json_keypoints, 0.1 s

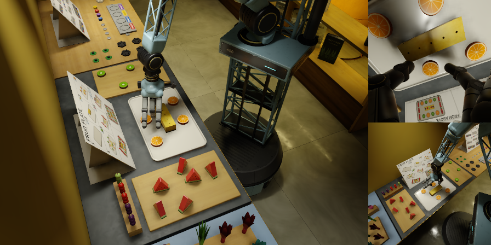R 537 -213 91, 2 1 -100, 82 57 2, 64, tips 0 -45 176, 30 124 158, 0 42 178, -30 123 158. Base. Camera 1249 510 1129, -52 -40 -75, -61 79 0
{"arm": {"points": [535.1, -213.7, 210.9, 503.0, -236.6, 90.0, 571.7, -188.4, 91.8], "thumb": [0.0, -44.7, 175.9], "index": [30.3, 123.6, 157.7], "middle": [0.0, 42.5, 178.2], "ring": [-30.3, 123.1, 158.0]}, "base": [0.0, 0.0, 0.000]}

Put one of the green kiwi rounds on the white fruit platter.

{"arm": {"points": [491.0, -253.1, 207.8, 456.5, -275.2, 87.2, 528.5, -230.1, 88.3], "thumb": [0.0, -45.5, 176.0], "index": [30.3, 124.3, 157.1], "middle": [0.0, 43.2, 178.2], "ring": [-30.3, 123.8, 157.2]}, "base": [-0.1, 0.0, 0.000]}
